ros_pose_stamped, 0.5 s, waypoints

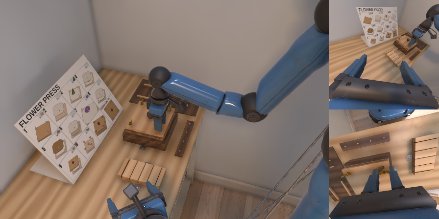R 531 -191 919, 1 0 -100, 1 100 0, 31. L 472 206 1073, 61 -61 -50, -71 -71 0, 94. Base. Camera 265 556 1757, 23 -68 -69, -95 -31 0
right_pose: {position: {x: 0.5314, y: -0.1906, z: 0.9187}, orientation: {x: 0.006, y: 1.000, z: 0.000, w: 0.006}}
right_gripper: {position: 0.0307}
left_pose: {position: {x: 0.4716, y: 0.2055, z: 1.0730}, orientation: {x: 0.800, y: -0.332, z: 0.460, w: 0.193}}
left_gripper: {position: 0.0940}
base: {forward: 0.0000, left: 0.0000, turn_left: 0.000}

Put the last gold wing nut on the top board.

right_pose: {position: {x: 0.5333, y: -0.1912, z: 0.9172}, orientation: {x: 0.004, y: 1.000, z: 0.000, w: 0.004}}
right_gripper: {position: 0.0260}
left_pose: {position: {x: 0.4719, y: 0.2058, z: 1.0724}, orientation: {x: 0.800, y: -0.332, z: 0.460, w: 0.193}}
base: {forward: 0.0001, left: -0.0001, turn_left: 0.000}
